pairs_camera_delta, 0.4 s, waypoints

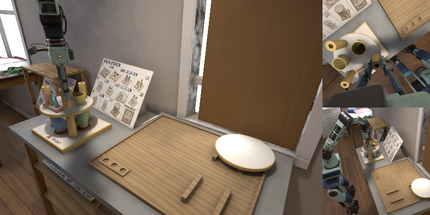R -383 -61 812, -2 90 43, 53 37 -76, 30. Base. Camera 539, 2 -90 -44

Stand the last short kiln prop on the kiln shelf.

position x=+0 y=+16 z=+8 grip=-10 | base forward=+0 left=+0 turn_left=+0.0
